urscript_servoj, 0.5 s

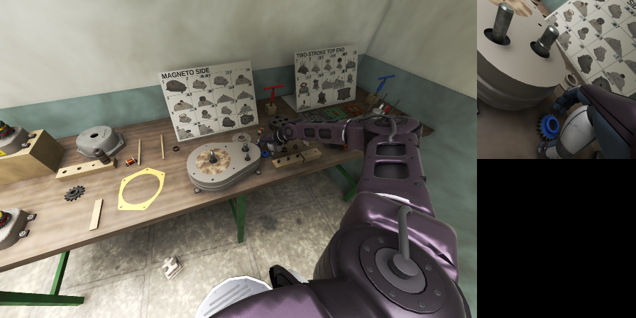R joints 81 70 -110 80 100 -24 -13, 519 -388 16, 0 0 -100, 96 29 0, 51, tips 12 8 104, 20 71 105, 5 71 105, -8 34 55, -18 33 50. Torso joints 662. Base. Head -29 49. Camera 120 -41 560, 58 -31 -75, -48 -88 0
servoj([1.4060, 1.2152, -1.9214, 1.4033, 1.7527, -0.4257, -0.2273])
rq_move(95)
set_thumb([0.012, 0.008, 0.104])
set_index([0.020, 0.071, 0.105])
set_middle([0.005, 0.071, 0.105])
set_ring([-0.008, 0.034, 0.055])
set_little([-0.018, 0.033, 0.050])
set_torso([0.662])
set_base([0.000, 0.000, 0.0000])
set_head([-0.4974, 0.8492])

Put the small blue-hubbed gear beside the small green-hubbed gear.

servoj([1.3908, 1.2076, -1.9199, 1.3925, 1.7585, -0.4132, -0.2336])
rq_move(127)
set_thumb([0.012, 0.014, 0.104])
set_index([0.020, 0.065, 0.105])
set_middle([0.005, 0.066, 0.105])
set_ring([-0.009, 0.033, 0.056])
set_little([-0.018, 0.033, 0.049])
set_base([0.000, 0.000, 0.0001])
